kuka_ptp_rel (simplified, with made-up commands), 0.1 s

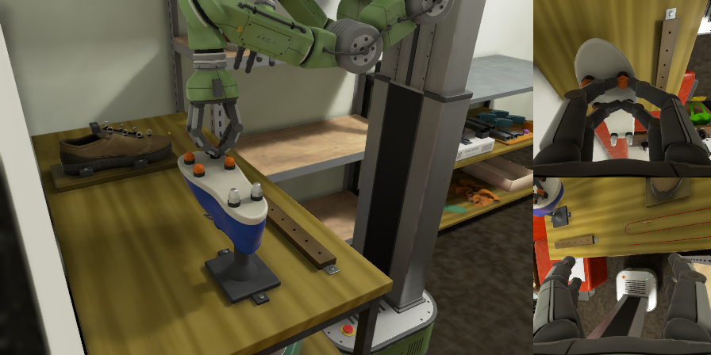R joints 15 -28 21 143 141 155 -151, 344 -164 268, 37 32 -87, 0 -94 -34, 126, tips 18 -74 147, 18 74 147, -18 74 147, -18 -74 147. L joints -9 22 24 65 113 144 121, 588 161 196, 3 17 -99, -99 13 0, 12, tips 19 14 147, 18 -14 147, -18 -7 144, -18 5 143. Torso joints 829. Base. Camera 872 878 538, -43 -77 -47, -88 47 2

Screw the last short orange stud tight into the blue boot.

R: PTP_REL {A1 -0.01, A2 0.04, A3 0.00, A4 -0.05, A5 -0.01, A6 0.00, A7 0.01}
L: PTP_REL {A1 0.12, A2 -0.79, A3 0.71, A4 0.19, A5 2.44, A6 -2.46, A7 -8.98}
L: GRIP(0.5)
L: SET_thumb({thumb_x 0.0, thumb_y -0.9, thumb_z -1.3})
